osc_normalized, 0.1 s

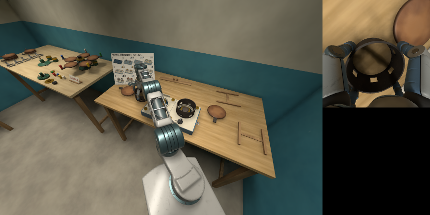R 815 47 58, 20 2 -98, 77 -62 15, 141, tips 0 -80 157, 81 0 157, 0 80 157, -80 0 157. Base. Head -19 48. Camera 15 138 717, 63 -22 -74, -32 -95 0

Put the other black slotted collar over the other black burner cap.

[0.000, 0.000, 0.000, 0.000, 0.000, 0.000, -0.52, 0.000, 0.060, 0.004, -0.093, 0.000, -0.001, 0.000, -0.094, 0.001, 0.092, 0.000, -0.003, 0.000, 0.000, 0.000, 0.000, 0.000]
